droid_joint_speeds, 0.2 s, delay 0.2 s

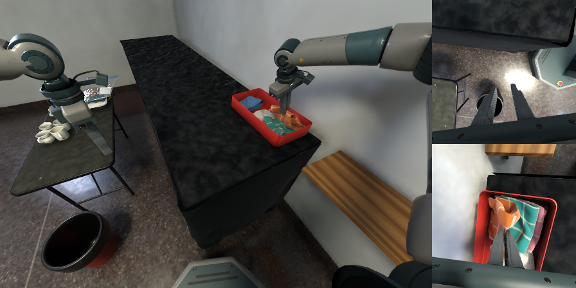R joints 114 38 -123 86 -88 81 21, 708 -380 116, 13 -31 -94, -35 87 -33, 4. L joints 129 54 -123 119 109 -80 4, 506 309 161, 0 0 -100, -80 -60 0, 34. Torso joints 546. Base. Head -6 46. Camera 136 -8 522, 69 -7 -72, -10 -100 0

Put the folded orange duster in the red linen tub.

[-0.07, -0.02, 0.03, 0.06, 0.03, -0.04, 0.10, 0.97, 0.00, 0.00, 0.00, 0.00, 0.00, 0.00, 0.00, 0.74, 0.000, 0.000, 0.000, 0.00, 0.00, 0.00]
